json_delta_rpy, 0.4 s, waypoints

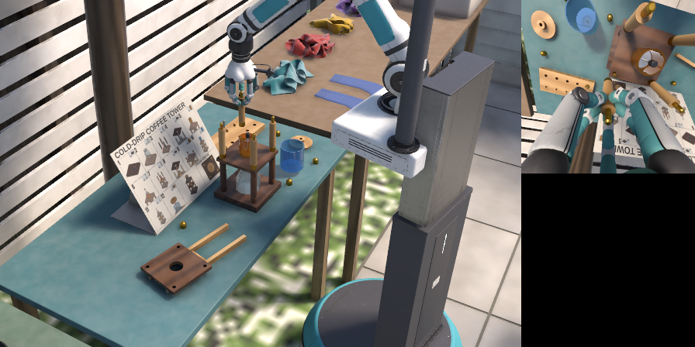R 555 175 310, 1 -1 -100, 50 87 0, 15, tips 0 -16 146, 15 -5 146, 9 13 147, -9 13 146, -15 -5 146. Base. Camera -779 1612 1438, 53 -61 -59, -75 -66 0

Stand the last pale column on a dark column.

{"arm": {"position": {"x": -12.6, "y": 12.9, "z": -18.2}, "rotation": {"roll": 0.2, "pitch": 0.4, "yaw": 0.0}, "grip": 0.01, "thumb": {"thumb_x": 0.0, "thumb_y": 20.0, "thumb_z": -13.0}, "index": {"index_x": -26.8, "index_y": 9.6, "index_z": -19.8}, "middle": {"middle_x": -17.8, "middle_y": -24.0, "middle_z": -20.8}, "ring": {"ring_x": 17.0, "ring_y": -23.0, "ring_z": -20.0}, "little": {"little_x": 27.9, "little_y": 7.5, "little_z": -20.0}}}
